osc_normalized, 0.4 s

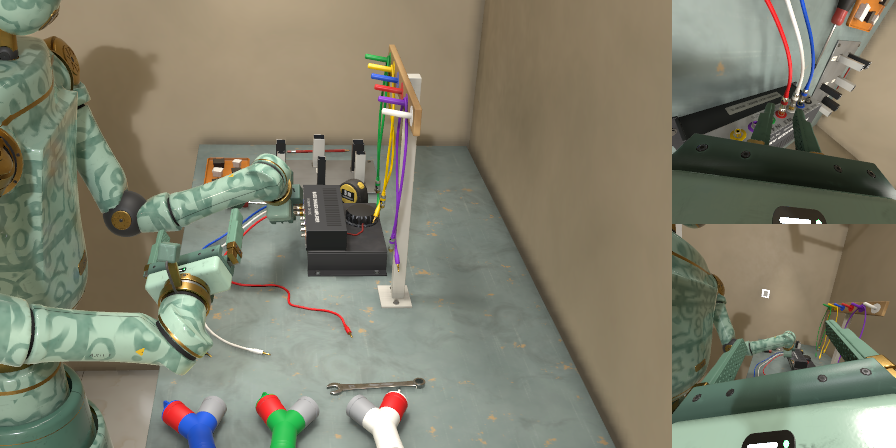R 389 -257 1136, 7 96 26, 91 -17 39, 110. L 529 320 880, 23 70 -68, 0 70 72, 27. Base. Camera 506 -1424 1759, 6 88 -46, 100 -5 3

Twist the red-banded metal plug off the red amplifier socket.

[0.000, 0.000, 0.000, 0.000, 0.000, 0.000, -1.00, 0.052, 0.128, -0.126, -0.004, -0.011, 0.001, 0.51, 0.000, 0.000, 0.000]
